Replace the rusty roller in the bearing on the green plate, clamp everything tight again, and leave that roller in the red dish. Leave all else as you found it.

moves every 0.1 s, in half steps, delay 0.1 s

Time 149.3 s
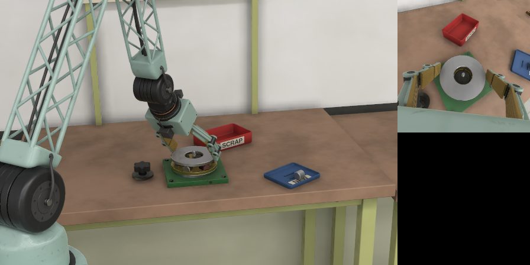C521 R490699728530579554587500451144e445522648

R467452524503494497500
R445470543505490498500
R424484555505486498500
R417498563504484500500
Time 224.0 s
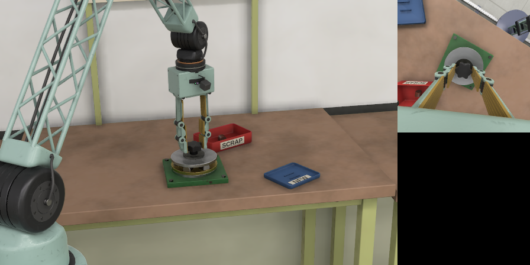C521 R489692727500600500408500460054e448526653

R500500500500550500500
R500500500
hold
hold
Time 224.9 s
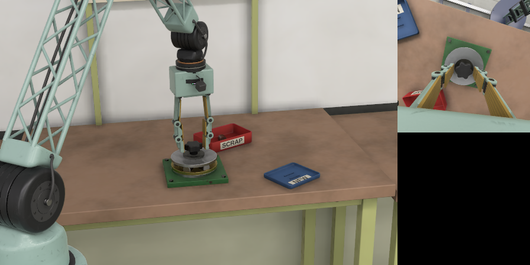C521 R489692727500600500406500466065e448526653

R500500500500416500500
R500500500500416500500
R500500500500416500500
R500500500500416500500
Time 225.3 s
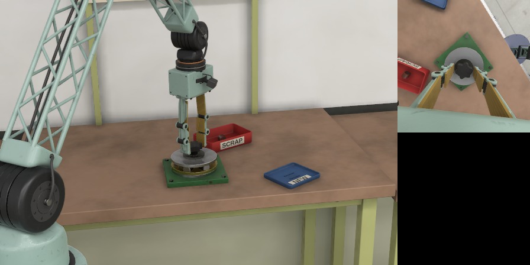C521 R489692727500600500443500418065e448526653

R500500500500418500500
R500500500500418500500
R500500500500418500500
R500500500500418500500
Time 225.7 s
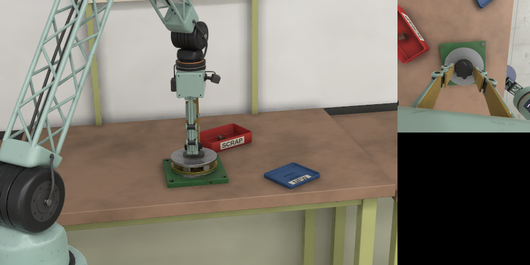C521 R489692727500600500501500400065e448526653

R500500500498416499500
R500502500498416499500
R500502500500418500500
R501500498500418500500
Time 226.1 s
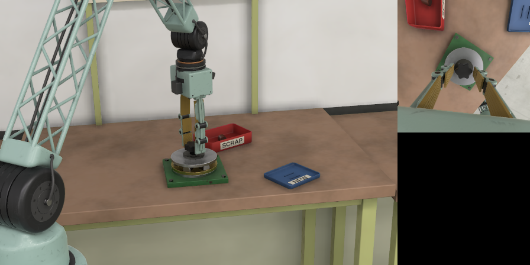C521 R489693727500600500559500419065e448526653

R501498498500416500500
R499500502500416500500
R500500500500418500500
R500500500500418500500
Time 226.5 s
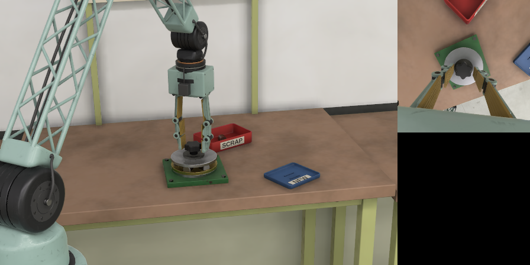C521 R489693727500600500595500468065e448526653

R500500500500416500500
R500500500500416500500
R500500500500416500500
R500500500500418500500
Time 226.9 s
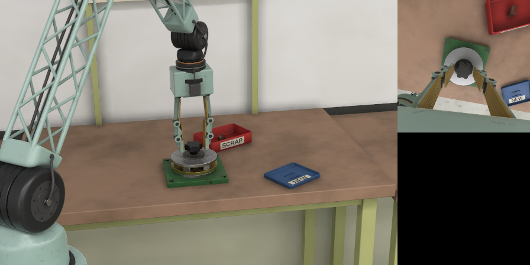C521 R489693727500600500596500528065e448526653

R500500500500418500500
R500500500500416500500
R500500500500416500500
R500500500500418500500
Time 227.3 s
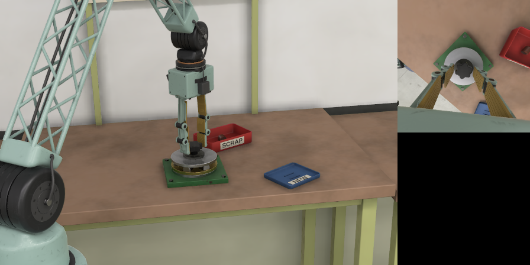C521 R489692727500600500562500578065e448526653

R500500500500418500500
R500500500500418500500
R500500500500416500500
R500500500500416500500
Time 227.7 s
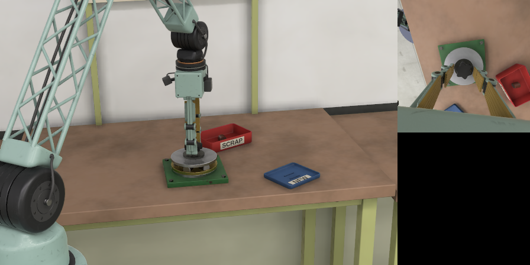C521 R489692727500600500506500600065e448526653

R500500500500416500500
R500500500500428500500
R500500500500458500500
hold
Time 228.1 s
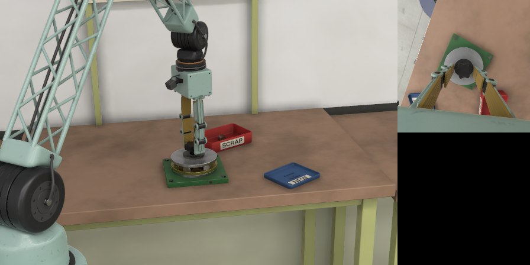C521 R489693727500600500449500586065e448526653

hold
R500502500500502500460
R500500500500500500460
R500500500500500500460
